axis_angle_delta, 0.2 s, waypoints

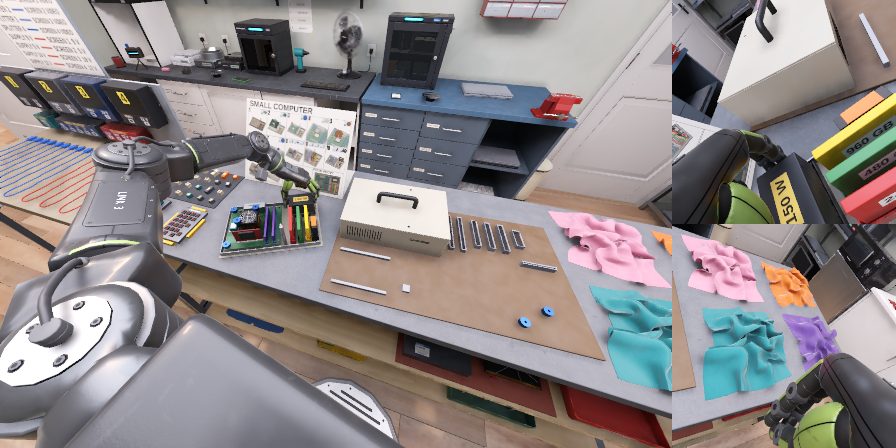R 349 -469 219, 0 0 -100, 82 -57 0, 0, tips 14 43 123, 24 50 125, 6 51 126, -10 41 60, -21 40 55. L 541 412 59, -1 0 -100, -60 80 0, 76, tips 15 -1 125, 24 -92 125, 6 -93 125, -10 -42 56, -22 -41 51. Base. Head 28 48. Camera 92 38 571, 59 31 -74, 47 -88 0

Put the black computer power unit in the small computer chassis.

right position: 0.0 0.0 0.0; thumb: 0.2 0.3 -0.1; index: 0.0 -0.1 0.0; middle: 0.0 -0.2 -0.1; ring: 0.0 0.0 0.0; little: 0.0 0.0 -0.1
left position: 0.0 0.1 -0.2; rotation: -0.56 0.06 0.83 0.1; gripper: 6.1; thumb: 0.2 -3.4 -0.3; index: -0.1 1.8 0.0; middle: 0.0 1.7 -0.2; ring: 0.0 0.0 0.0; little: 0.1 0.1 0.1
base: 0.0 0.0 0.0
